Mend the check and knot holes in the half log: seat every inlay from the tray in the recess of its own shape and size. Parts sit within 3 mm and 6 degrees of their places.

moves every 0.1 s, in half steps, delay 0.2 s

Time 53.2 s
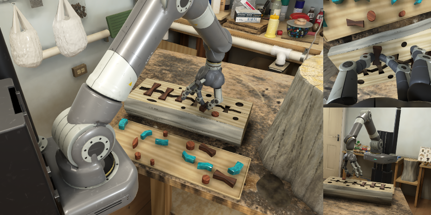C535 R554659485494600503423494563009t500483676i530597676m500514678r470597676e508539415

R583502531501472498500
R564512524501478498500
R535520514501488498500
R513522506501496498500
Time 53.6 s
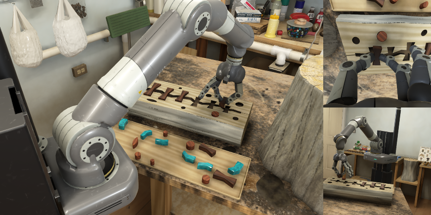C535 R572659492493600502411493545009t500483676i530596676m500514678r470597676e519553420

R502514501
hold
R500500500
hold
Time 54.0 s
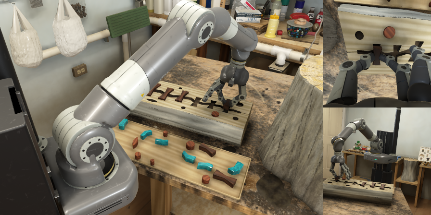C535 R574662493494600502410493543009t500483676i530596676m500514678r470597676e520556421

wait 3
R500500500499500497500
R498504499500500496500
R496510498510500493500
R499512497518500490500
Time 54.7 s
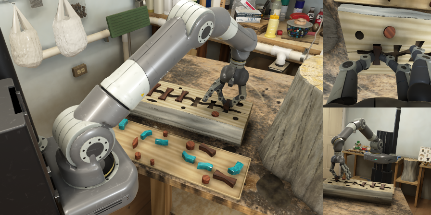C535 R574663493495600502410495543009t500483676i530596676m500514678r470597676e519555421

R500510496514500493500
R499508497
R499508497
R500506496497500501500
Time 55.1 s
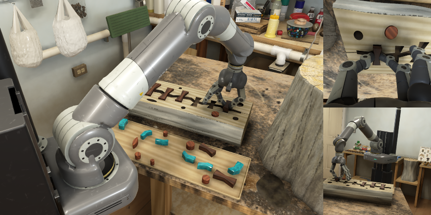C535 R574665492500599511410496543009t500483676i530596676m500514678r470597676e519551417

R502504501486500507500
R503508508475500511500
R503508508481500509500
hold
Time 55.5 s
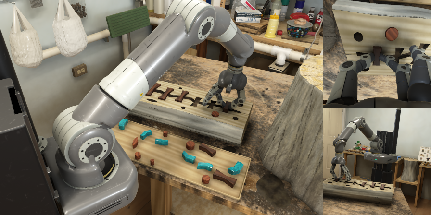C535 R574666492497600504410495543009t500483676i530596676m500514678r470597676e520557422

R499498497
hold
hold
hold
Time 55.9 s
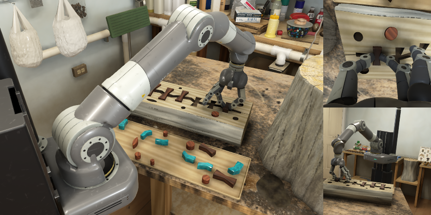C535 R574667493494600498410495543009t500483676i530596676m500514678r470597676e520559424

Rt500505498m500493498
R500500500t500500499m500499500
Rt500498500m500501500
Rt500497500m500502499
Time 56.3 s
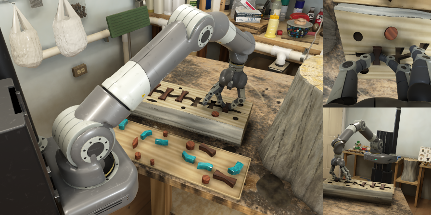C535 R574667493494600498410496543009t500482676i530596676m500515678r470597676e520559424

Rt500496500m500504499
R501496498t500492500i500508496m500509500r500508496
R501482494t500487500i500517490m500515500r500516491
R500470480500502500500i500521487r500521487
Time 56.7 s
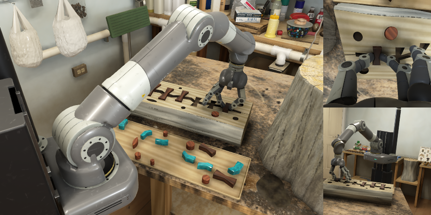C535 R574667493494600498410496543015t500479676i530596676m500518677r470597676e520559424

R500476443501506498500i500519487m500508500r500517488
R502488402503508499500t500496500i500513490r500513490
R501498377502510501500i500508493r500507494e489434431
R501504371502512501500r500505495
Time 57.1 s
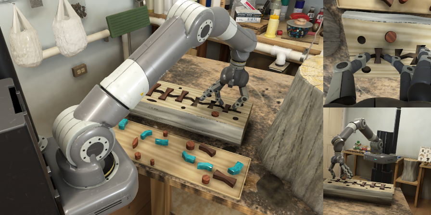C535 R574663484495600499411496546040t500468676i530618663m500531678r470618663e519549415

R499506372502512501500r500503497
R499506370500512500500i500502499
R501508371500510500500
R501518376502510501500
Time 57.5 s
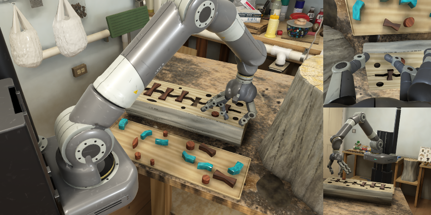C535 R574663456495600501416495553041t500467676i530624658m500531678r470624658e516537399

R501544391500510500500
R501570415500508500500
R500580452500504500500
R500574480
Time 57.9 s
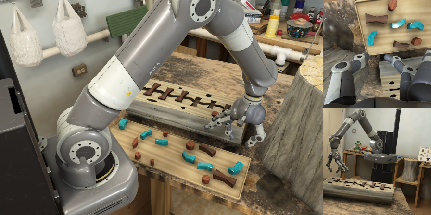C535 R574668432496600503419495559041t500467676i530625657m500531678r470624657e516534390

R501554494
R501534498
R500516500
hold
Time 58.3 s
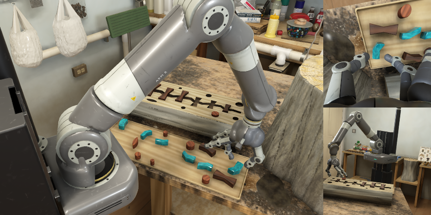C535 R574684426496600503421495560041t500466676i530625657m500531678r470624657e523540389

hold
hold
hold
R500516500t500505500m500496500
R500530500
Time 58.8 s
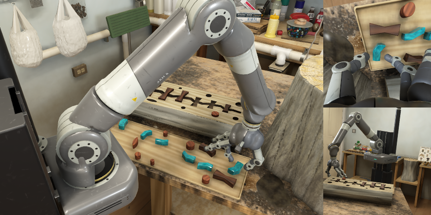C535 R574686426496600503420495560041t500466676i530625657m500531678r470624657e524541390

R500532500
R500522500t500505500m500496500
R498512499t500505500m500496500
hold
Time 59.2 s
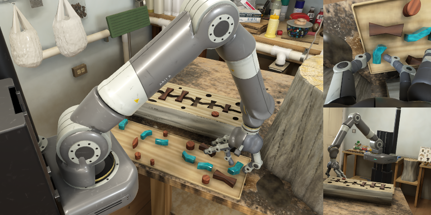C535 R574691426496600503420495560034t500470676i530625657m500528678r470624657e526544391

Rt500505500m500496500
R500494500t500505500m500496500
R500474500m500496500
R499446502500502500500t500501500m500498500
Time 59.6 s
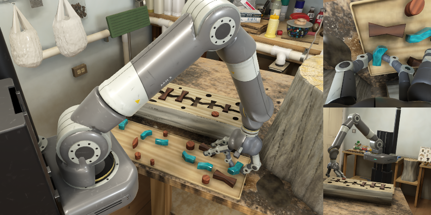C535 R574693426496600503420495560024t500476676i530625657m500523678r470624657e527545391

R496410505500506500500t500504498i500497502m500493497r500497503e450448493
R493384510500512500500t500507497i500493506m500487495r500493506
R478392529500534500500t500509497i500493506m500485495
R463420549499560502500t500509497i500492506r500492506
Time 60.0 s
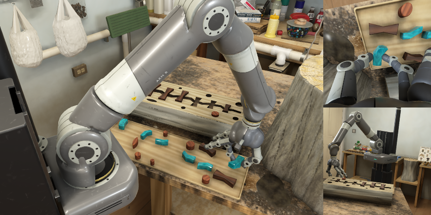C535 R574678426497600503422495563022t500477676i530623658m500522678r470623658e517534389

R454456563499576502500i500492506r500492506
R452484568499582502500i500492506r500492506
R451494570499582502500i500492505r500492505
R451496570500582500500i500492505r500492505
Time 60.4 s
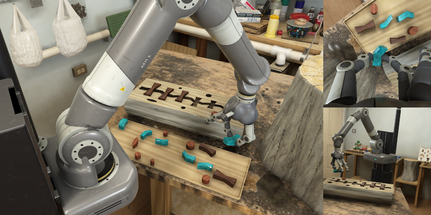C535 R567663436498600504452495588021t500477676i530615665m500521677r470615665e506528393

R450494567500582500500i500492505r500492505
R451494565500580500500i500492505r500492505
R453496564502580501500i500492504r500492504
R452496566502580501500
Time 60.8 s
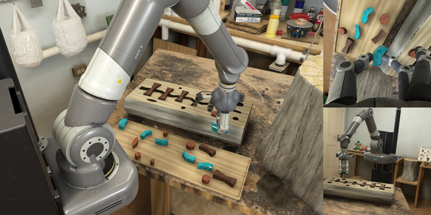C535 R555662453501600504522495598021t500477676i530605672m500521677r470605672e495526406

R450496567500580500500
R449494569500582500500i500496501r500496502
R451494570500584500500
R452494568500584500500
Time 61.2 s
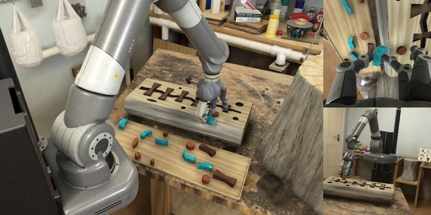C535 R544661467503600503574495567021t500477676i530597675m500521677r470598675e486527416

R449496569500584500500e445518554
R449496569500582500500
R451496570500582500500
R453494569501584498500
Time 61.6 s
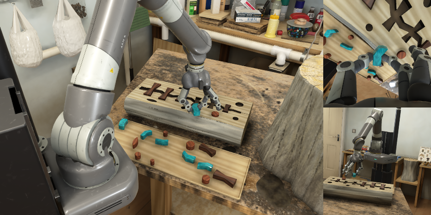C535 R535660481505600501599495516021t500477676i530594676m500521677r470595677e477530425

R451494570501584498500
R449496569502584501500
R451496570502584501500
R452496568500584500500
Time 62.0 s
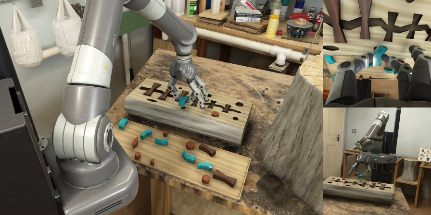C535 R522659498504600497584495447021t500477676i530594676m500521677r470595677e463538438

R450496567500584500500
R451496570500582500500
R453494569500582500500
R452496566503582499500
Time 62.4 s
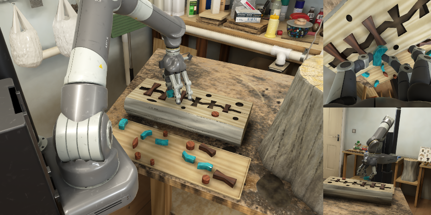C535 R512658512502600495542495409021t500477676i530594676m500521677r470594677e456545445

R458502558503572499500
R465510548500560500500
R479522532500540500500
R491528516502518501500
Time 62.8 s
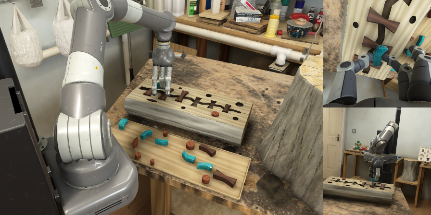C535 R501658528500600495477495403021t500477676i530594676m500521677r470594677e448559454

R497520503502506501500
hold
hold
hold
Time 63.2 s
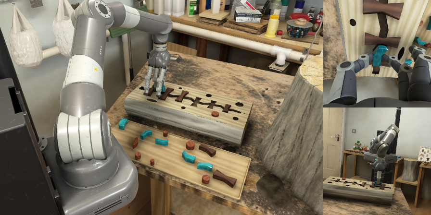C535 R499662531499600495464495407021t500477676i530594676m500521677r470594677e448562456

hold
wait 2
R504500500503500512500
R506500501505500524500
R509502500505500518500
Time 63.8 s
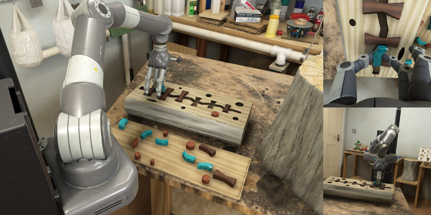C535 R498662531495600496464495407021t500477676i530594676m500521677r470594677e450562456

R503506499
R498506499
R503504499498500499500
R500506500493500486500
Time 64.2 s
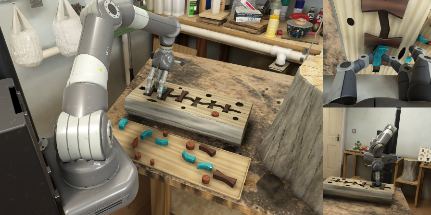C535 R499663531487599498465494407021t500477676i530594676m500521677r470594677e454562456

R493510501492500474500
R490514502495500482500
R500514500499500497500
hold
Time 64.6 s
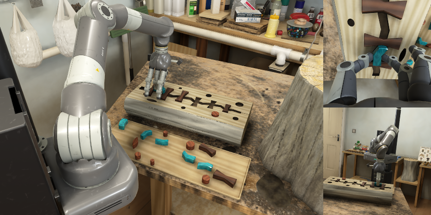C535 R498665531498600494464494407021t500477676i530594676m500521677r470594677e449564457

hold
hold
R500500500
hold
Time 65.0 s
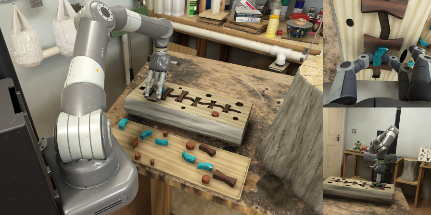C535 R499667531498600494464494407020t500478676i530594676m500521678r470594677e449565457

R500496500
R500492500
R501486498
R501482498
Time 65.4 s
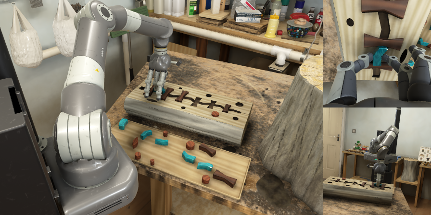C535 R499666531498600494464494407020t500478676i530594676m500521678r470594677e449565457

R500484500
R500490500
R500496500
hold
